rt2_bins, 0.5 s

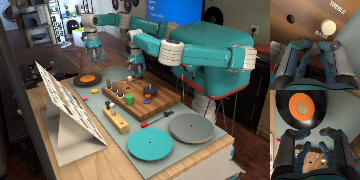R 572 -265 139, 0 0 -100, -95 31 0, 31, tips 0 -22 123, 22 0 123, 0 22 123, -22 0 123. L 388 -117 60, 0 -1 -100, 99 -11 0, 18, tips 0 16 122, 16 0 122, 0 -16 122, -15 0 123. Base. Camera 823 894 584, -33 -81 -49, -91 41 -6

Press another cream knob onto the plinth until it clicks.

0 128 128 128 128 128 128 192 128 128 128 128 128 128 128 128 128 128 128 128 129 128 123 128 128 128 252 128 117 118 114 128 113 128 142 114 143 128 113 128 128 128
